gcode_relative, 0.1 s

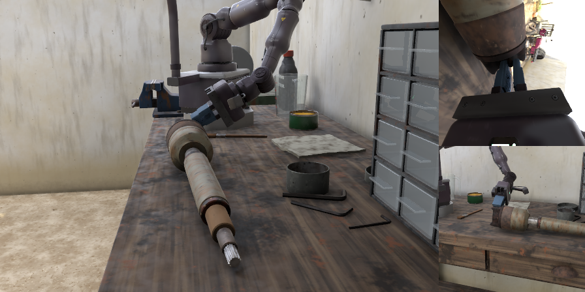R 138 -395 974, -74 -45 -49, -36 -34 87, 9. Camera 626 -1290 1169, -42 87 -25, 90 43 -2

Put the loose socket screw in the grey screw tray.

G91 G1 X1.9 Y1.2 Z-0.5 A0.0 B0.0 C0.0 S0.0
